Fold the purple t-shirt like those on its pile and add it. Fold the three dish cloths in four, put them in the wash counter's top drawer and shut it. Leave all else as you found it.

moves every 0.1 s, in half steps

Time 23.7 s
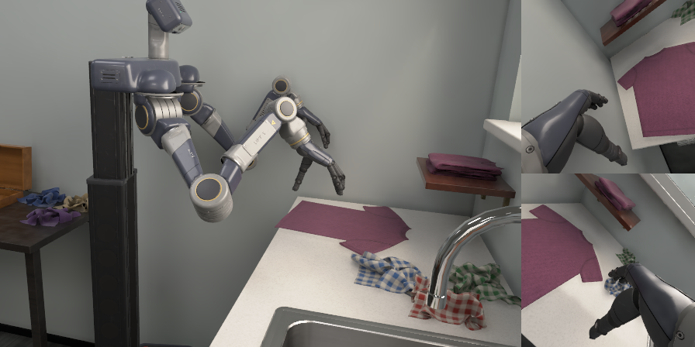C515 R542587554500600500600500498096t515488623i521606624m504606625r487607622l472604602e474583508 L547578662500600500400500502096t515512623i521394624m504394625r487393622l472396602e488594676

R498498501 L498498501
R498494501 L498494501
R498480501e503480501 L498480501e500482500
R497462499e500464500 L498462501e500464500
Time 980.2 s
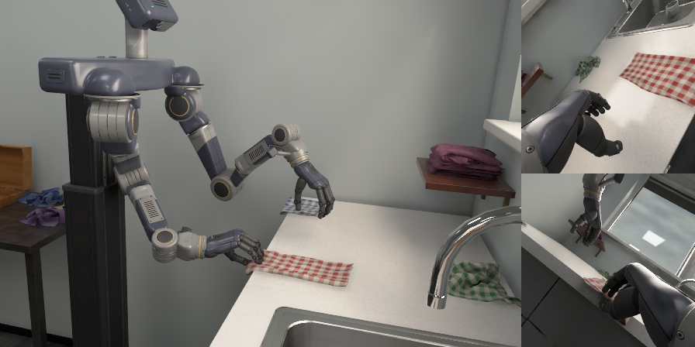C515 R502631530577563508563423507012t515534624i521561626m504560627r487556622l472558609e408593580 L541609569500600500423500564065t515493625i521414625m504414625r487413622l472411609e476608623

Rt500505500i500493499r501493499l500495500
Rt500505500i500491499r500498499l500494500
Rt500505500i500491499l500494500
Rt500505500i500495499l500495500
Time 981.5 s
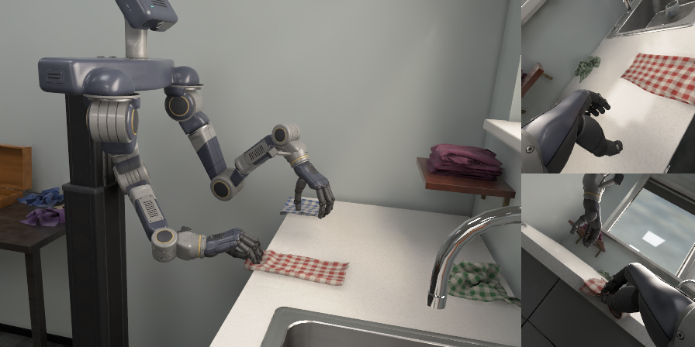C515 R502631531577563508563423507000t516545624i522557627m504559625r488553621l473552610e408593580 L541609569500600500423500564065t515493625i521414625m504414625r487413622l472411609e476608623

R500506496
R500504496
R499502498
R499502498
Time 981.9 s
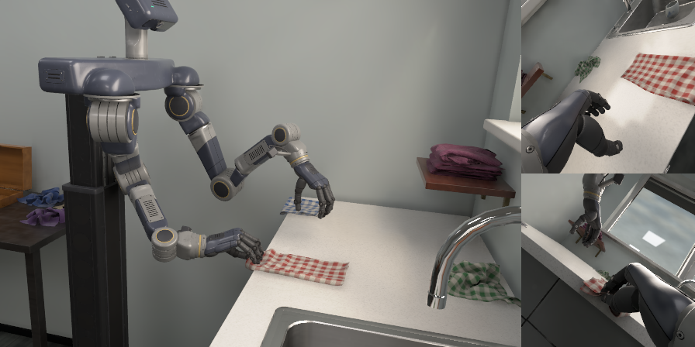C515 R502631530577564508563423507000t516546624i522557627m504559625r488552620l473552610e408593581 L541609569500600500423500564065t515493625i521414625m504414625r487413622l472411609e476608623

R499500498
hold
R499498498
hold
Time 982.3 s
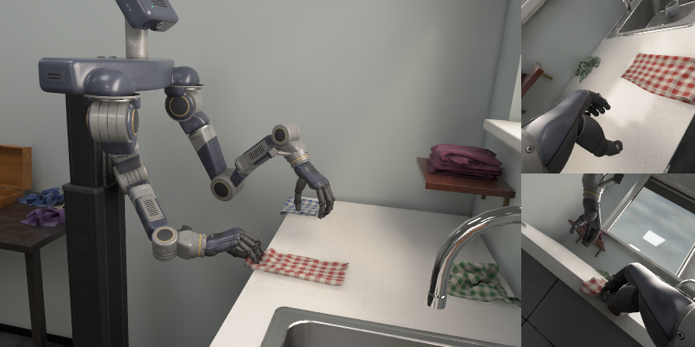C515 R502630530577564508564423507000t516546624i522557627m504558624r488550620l473552610e408593581 L541609569500600500423500564065t515493625i521414625m504414625r487413622l472411609e476608623

R500498500
R500496500
R500496500
R500496500
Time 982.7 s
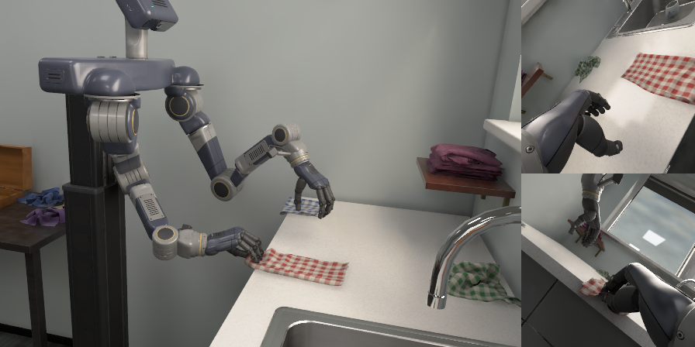C515 R502630530576564508564423506000t516546624i522557627m504557624r488549619l473552610e408592581 L541609569500600500423500564065t515493625i521414625m504414625r487413622l472411609e476608623

R499496498
hold
hold
hold
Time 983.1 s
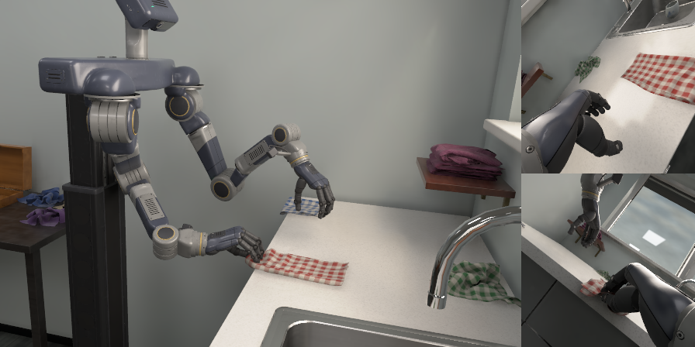C515 R502629530576564508564423506000t516546624i522557627m504557624r488549619l473552610e408592581 L541609569500600500423500564065t515493625i521414625m504414625r487413622l472411609e476608623

R500488500501500502500
R502476499500500504500
R508464498502500508500
R513452496503500510500
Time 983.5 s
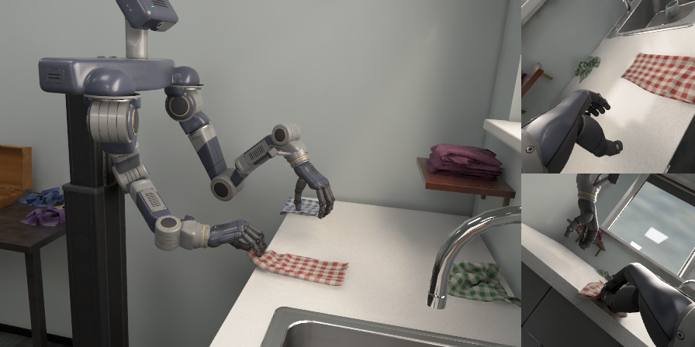C515 R504624530573567508567426506000t516546624i522557627m504557624r488549619l473552610e407592581 L541609569500600500423500564065t515493625i521414625m504414625r487413622l472411609e476608623

R517448494503500510500
R521452492503500510500
R526456489503500510500
R530460490503500512500e534514488
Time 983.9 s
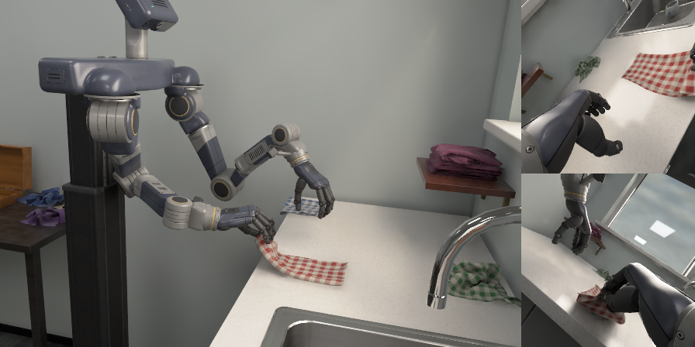C515 R509614528568573510573432505000t516546624i522557627m504557624r488549619l473552610e409594579 L541609569500600500423500564065t515493625i521414625m504414625r487413622l472411609e476608623

R534464488503500512500e544516485
R540468487503500512500e550520480
R546472484503502512500e558522474
R546476484503502512500e561516475
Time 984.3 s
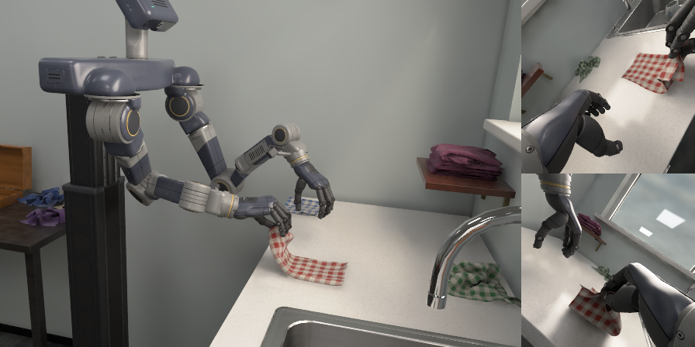C515 R519607525560579511579439502000t516546624i522557627m504557624r488549619l473552610e420598575 L541609569500600500423500564065t515493625i521414625m504414625r487413622l472411609e476608623

R536484487504500507500e550508480
R522490491502500504500
R509496496
hold
